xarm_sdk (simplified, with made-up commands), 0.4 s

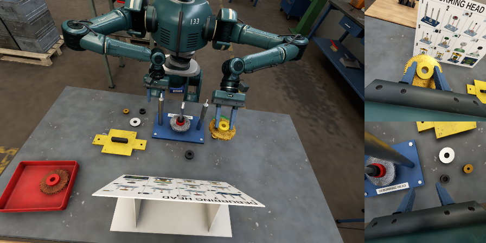R 340 -75 95, 27 0 -96, 0 -100 0, 53. L 547 209 223, 72 0 -69, 1 -100 1, 41. Base. Camera 949 25 713, -63 5 -78, -7 99 12
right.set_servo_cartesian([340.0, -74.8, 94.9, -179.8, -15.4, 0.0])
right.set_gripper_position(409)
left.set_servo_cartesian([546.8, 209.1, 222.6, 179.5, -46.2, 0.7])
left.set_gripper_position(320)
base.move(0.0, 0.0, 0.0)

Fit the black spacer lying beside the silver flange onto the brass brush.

right.set_servo_cartesian([344.0, -137.4, 58.8, -180.3, -1.4, 0.0])
left.set_servo_cartesian([490.8, 142.6, 275.1, 179.5, -46.3, 0.7])
left.set_gripper_position(228)
base.move(-0.1, 0.0, 0.0)
